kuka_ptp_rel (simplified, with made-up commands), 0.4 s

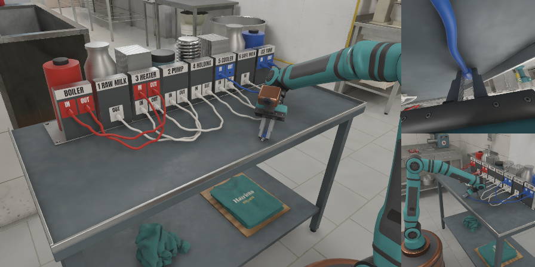R joints -9 6 112 31 96 -140, 542 190 16, -56 43 -71, -61 -79 0, 16. Camera -304 639 568, 84 -21 -51, -23 -97 2

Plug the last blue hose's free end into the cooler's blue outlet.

PTP_REL {A1 0.05, A2 -0.98, A3 -2.01, A4 0.17, A5 2.57, A6 1.50}
GRIP(0.3)
